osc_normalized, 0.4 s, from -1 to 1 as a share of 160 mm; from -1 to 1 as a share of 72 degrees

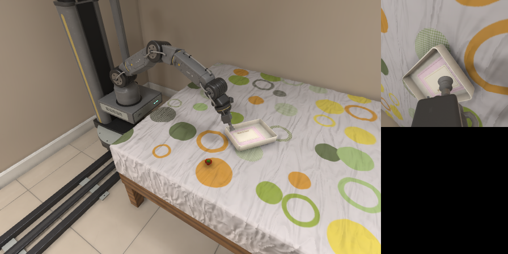R 772 -80 78, 51 -5 -86, -82 -36 -46, 40. Base. Camera 959 -761 674, -39 66 -65, 86 51 0

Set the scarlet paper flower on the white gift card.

[-0.064, -0.552, 0.023, 0.017, -0.022, -0.137, -1.00, 0.000, 0.000, 0.000]
